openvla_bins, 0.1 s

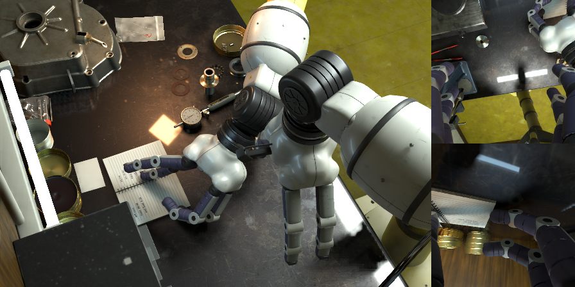R -97 180 1533, -56 75 35, 66 66 -37, 108, tips 31 -146 221, 29 -12 213, -29 -27 191, -29 -163 206. L 144 103 1245, -2 56 83, -20 -81 55, 202, tips 29 117 235, 29 -117 234, -29 -117 234, -29 117 234. Camera 2278, 2 -56 -83

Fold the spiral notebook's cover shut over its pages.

128 128 128 128 128 128 118 128 128 128 128 128 128 128 128 128 128 128 128 128 128 128 128 128 128 255 128 128 128 128 128 128 128 128 128 128 128 128
